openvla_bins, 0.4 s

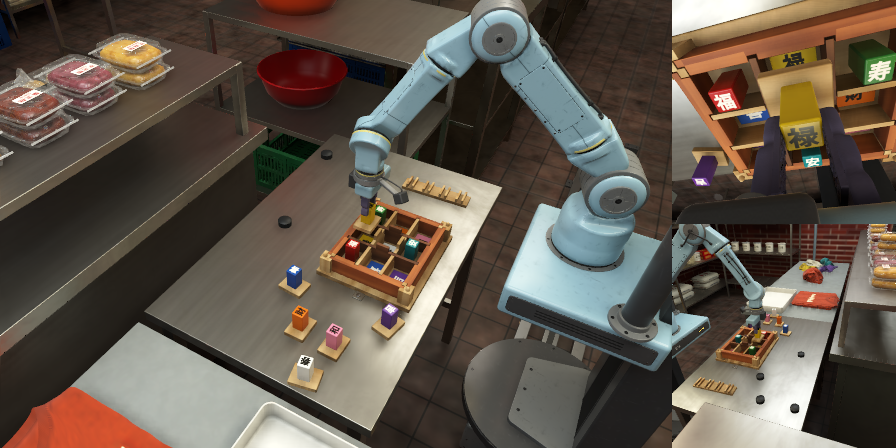R 71 -34 1260, -3 75 66, 49 -56 66, 25. Camera 938, 3 -75 -66

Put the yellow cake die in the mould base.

127 147 144 126 127 127 53
